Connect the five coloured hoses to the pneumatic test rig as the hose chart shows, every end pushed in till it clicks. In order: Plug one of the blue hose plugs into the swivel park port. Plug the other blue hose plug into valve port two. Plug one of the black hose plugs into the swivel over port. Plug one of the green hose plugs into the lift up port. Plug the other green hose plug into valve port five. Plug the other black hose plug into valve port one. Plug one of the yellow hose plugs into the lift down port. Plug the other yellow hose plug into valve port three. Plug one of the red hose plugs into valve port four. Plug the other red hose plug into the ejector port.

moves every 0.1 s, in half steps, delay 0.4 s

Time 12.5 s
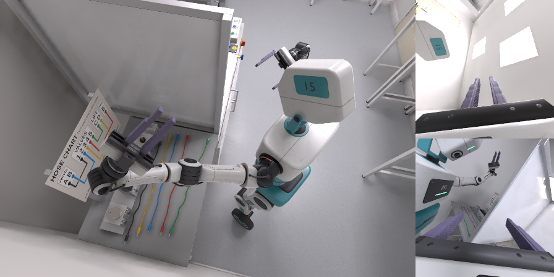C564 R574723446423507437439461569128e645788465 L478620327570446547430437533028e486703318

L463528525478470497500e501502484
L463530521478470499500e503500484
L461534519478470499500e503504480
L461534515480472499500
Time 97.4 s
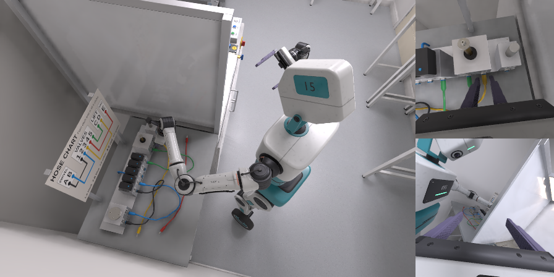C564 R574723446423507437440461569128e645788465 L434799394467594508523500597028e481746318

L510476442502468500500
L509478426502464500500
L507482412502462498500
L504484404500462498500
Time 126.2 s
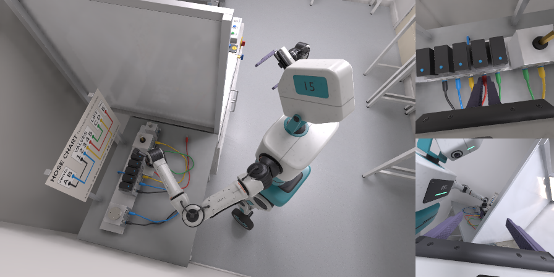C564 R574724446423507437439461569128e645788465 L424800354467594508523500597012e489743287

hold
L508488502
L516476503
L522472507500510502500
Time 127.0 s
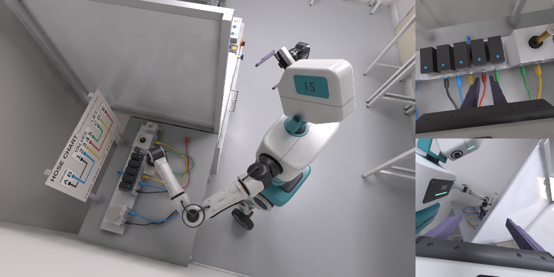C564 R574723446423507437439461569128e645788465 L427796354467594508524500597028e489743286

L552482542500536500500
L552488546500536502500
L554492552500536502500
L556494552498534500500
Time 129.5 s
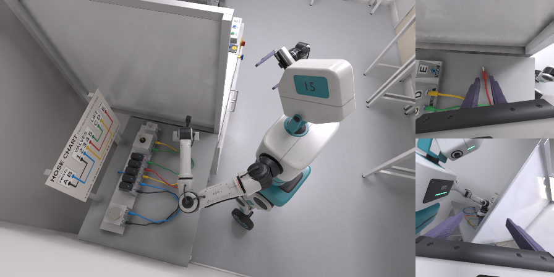C564 R574723446423507437440461569128e645788465 L474800399494593536600506501028e485751301

L496534512
L496534504
L498526502
L500518502
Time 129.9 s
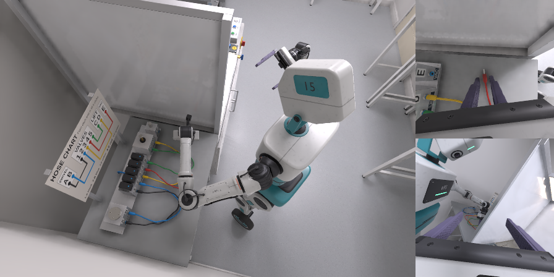C564 R574723446423507437440461569128e645788465 L474803402493593535600507501028e484753304

hold
L500504498
L500500498500500500472
L500500500
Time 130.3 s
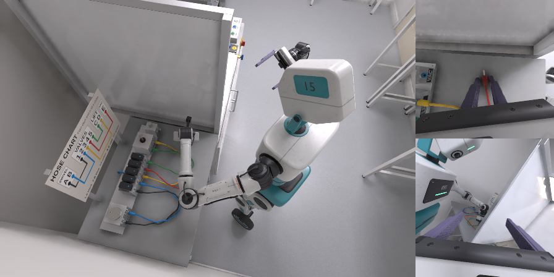C564 R574723446423507437439461569128e645788465 L473809403493593535600507501028e485755305

hold
hold
hold
hold
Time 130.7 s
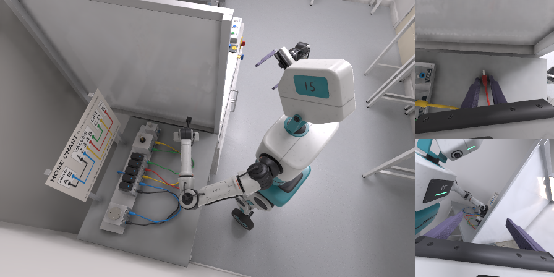C564 R574723446423507437439461569128e645788465 L473810403493593535600507501028e485756305

hold
hold
L500488500500498500500
L500476500500494498500
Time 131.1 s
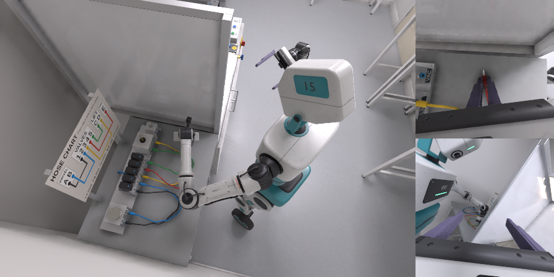C564 R574723446423507437439461569128e645788465 L473810403493593535600507501013e485756305

L496468500500486498500
L492464502502476498500
L488462502500468498500e492484510
L482464503500466500500
L478468505500464500500
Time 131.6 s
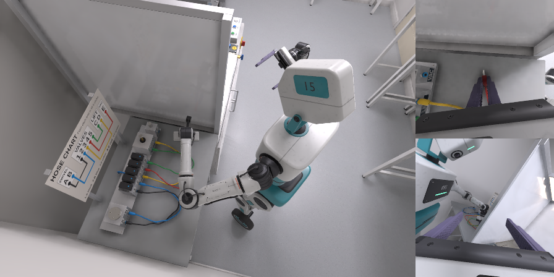C564 R574723446423507437439461569128e645788465 L473807403493594535600506503013e485755306

L476472505500464498500
L472476507500464498500
L472482507500464500500
L472486507500466500500
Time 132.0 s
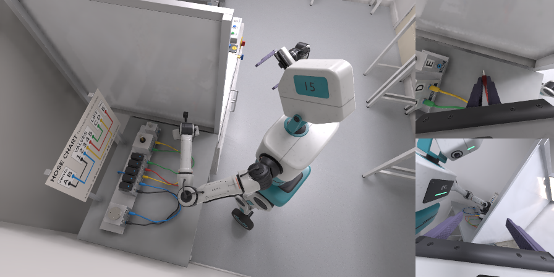C564 R574723446423507437439461569128e645788465 L471799404486593533597505525012e483752308

L472490505500466500500
L472494505502464500500
L472498505502464500500
L472500507502464500500
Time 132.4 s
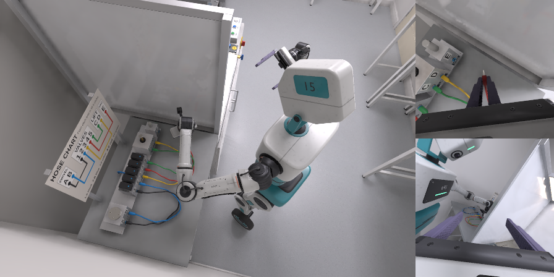C564 R574723446423507437440461569128e645788465 L465794405479594528586504551012e482751314

L472504505502464500500
L472508505500466500500
L472510505500466500500
L472512505502464500500
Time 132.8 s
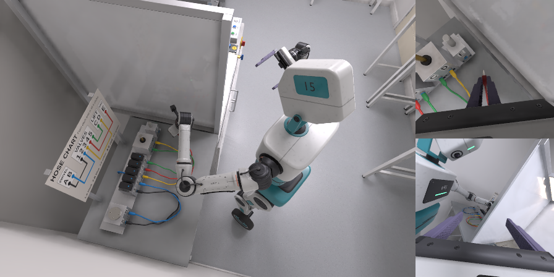C564 R574723446423507437440461569128e645788465 L459792406473594523569503572012e482751319

L472516505502464500500
L472516505502470500500
L474516505502474500500
L476516505
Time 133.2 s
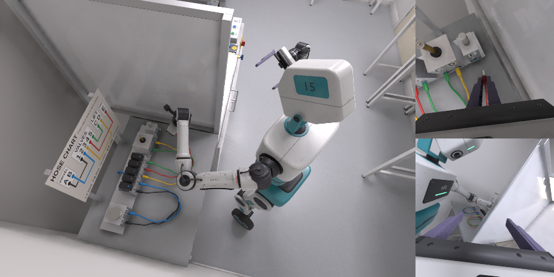C564 R574723446423507437440461569128e645788465 L453794408468594515547502588012e482752326

L478514505500496502500
L486510503
L496504500500500500500
hold
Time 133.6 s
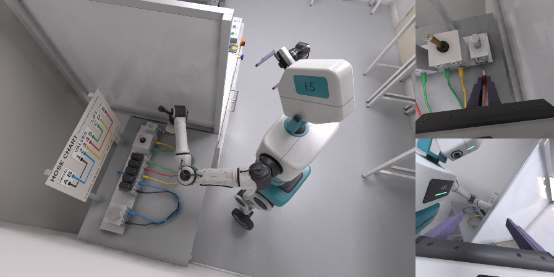C564 R574723446423507437440461569128e645788465 L447797409466594509524500597012e482753331

hold
hold
L496500500
L490500502500502498500
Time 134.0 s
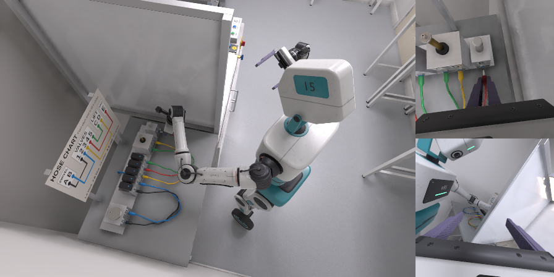C564 R574723446423507437440461569128e645788465 L444800409466594508522500597012e482753333

L488500502
L490500502500500500500
L490498502
L490498502
L490500502
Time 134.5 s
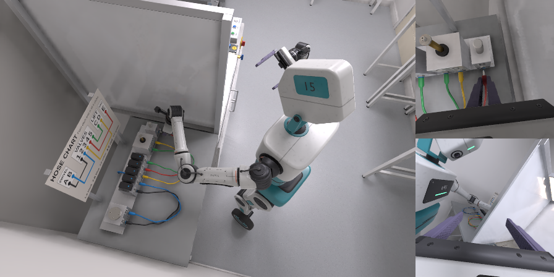C564 R574723446423507437440461569128e645788465 L442800410467594508523500597012e482753333

L488500502
L486500503
L484500503
L484500503
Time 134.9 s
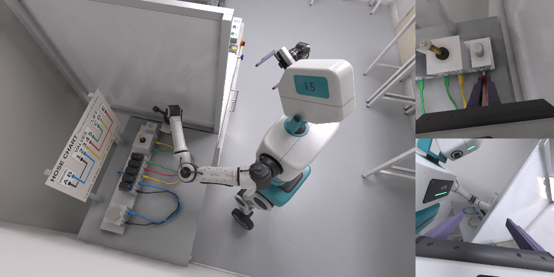C564 R574723446423507437440461569128e645788465 L440799410467594508523500597012e482753334

L482500503
L480502505
L476502505
hold
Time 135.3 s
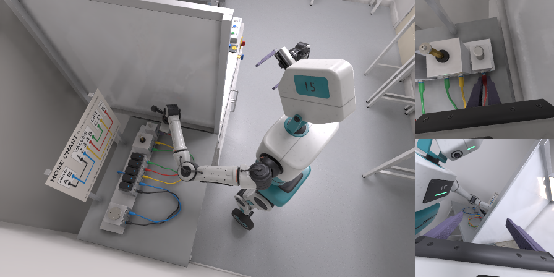C564 R574723446423507437440461569128e645788465 L439799411467594508523500597012e483752335

hold
L484500503
hold
hold
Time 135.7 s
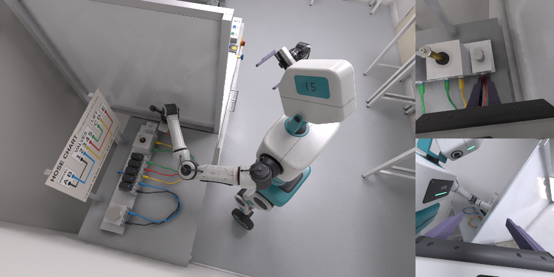C564 R575723446423507437440461569128e645788465 L438800411468595507523500597012e483752337

L490500500
L496500500
L502500500
L504500498
L506500498
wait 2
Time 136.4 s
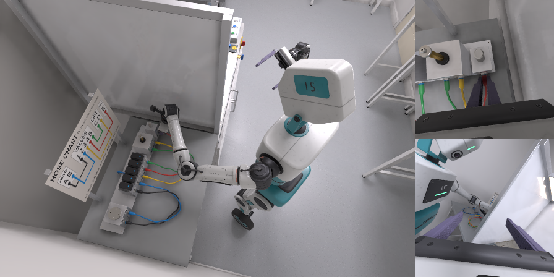C564 R574723446423507437440461569128e645788465 L438800411467594508523500597012e482752336

L504500498500500498516
L502500500
hold
hold
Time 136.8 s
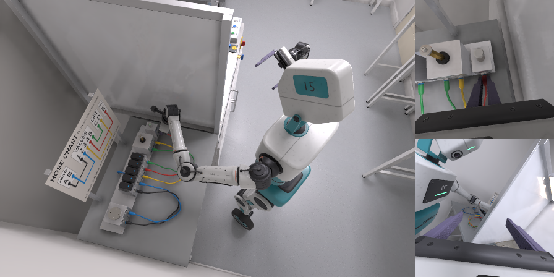C564 R574723446423507437439461569128e645788465 L438800411466594508523500597012e482752335

hold
hold
hold
L504488498
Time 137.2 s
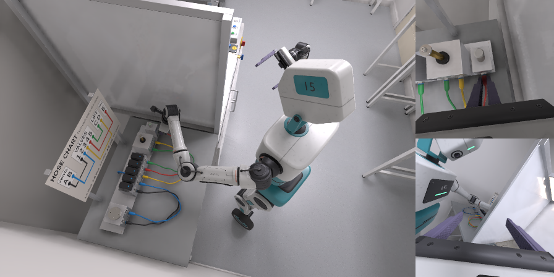C564 R574723446423507437440461569128e645788465 L438800411466594508523500597023e482752335

L508472498
L518454495
L530440493
L542430490
L554426488e494468492
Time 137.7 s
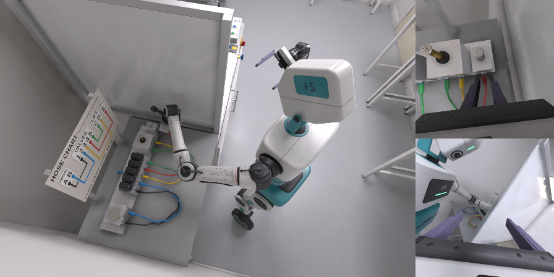C564 R574723446423507437439461569128e645788465 L438799411467594508523500597028e482752335

L562428488e491450486
L566434486e491436484
L562446486e493438484
L554458488e496448488
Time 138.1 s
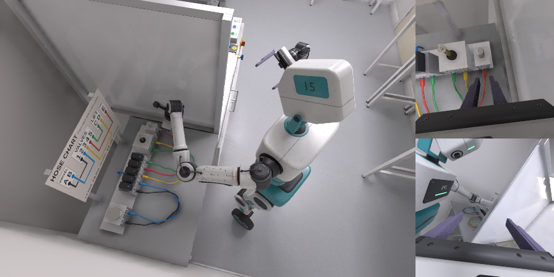C564 R574723446423507437439461569128e645788465 L445786409466594509523499597028e481748334

L540472491e500462492
L526482493e500476494
Re498502504 L514494495e500488500
L504498500
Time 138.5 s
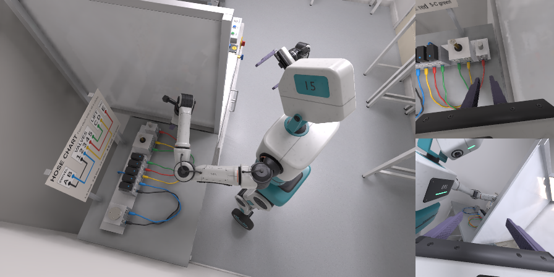C564 R574724446423507437440461569128e645788465 L458771406466593509523499597028e480736330

hold
hold
hold
hold
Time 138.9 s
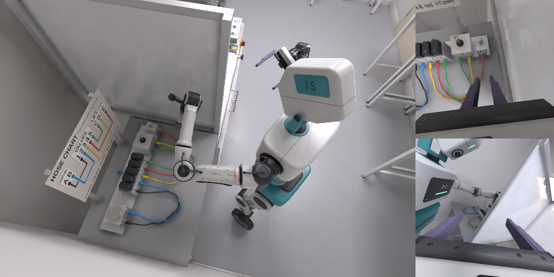C564 R574724446423507437440461569128e645788465 L465767404466594508523500597028e479730329

hold
hold
hold
hold
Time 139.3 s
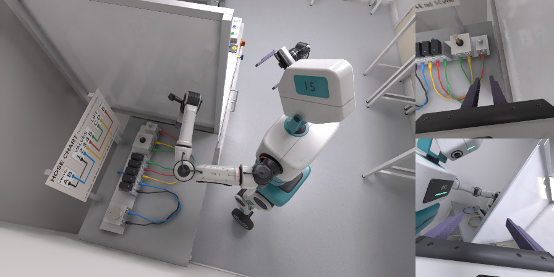C564 R574723446423507437439461569128e645788465 L465767404466594508523500597028e479730329

hold
hold
hold
hold
